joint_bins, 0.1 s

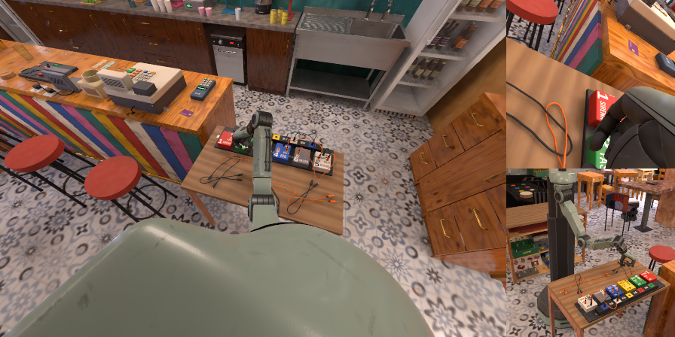R joints -37 31 87 23 -96 -46, 518 437 118, 3 -10 -99, 2 99 -10, 8, tips 22 37 129, 24 76 130, 8 52 90, -13 48 80. Torso joints 669. Base. Head 38 57. Camera 86 43 817, 44 34 -83, 61 -79 0

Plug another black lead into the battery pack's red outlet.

129 126 130 129 128 131 18 128 128 128 128 128 128 128 128 128 128 128 128 128 128 128 128 128 128
